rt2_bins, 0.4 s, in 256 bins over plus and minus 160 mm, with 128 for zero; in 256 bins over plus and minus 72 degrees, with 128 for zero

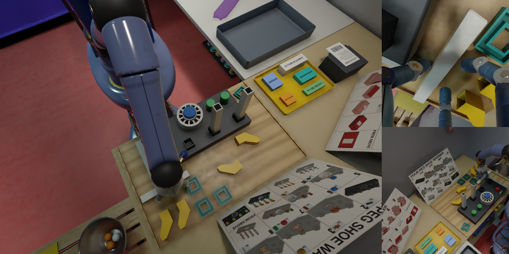R 540 -53 53, -6 -14 -99, 100 1 -6, 47, tips 0 -31 147, 27 16 146, -27 16 147. Base. Camera 660 16 726, -37 14 -92, 48 88 -6

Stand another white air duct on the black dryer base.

0 128 128 111 128 128 128 171 128 128 128 128 128 128 128 128 128 128 128 128
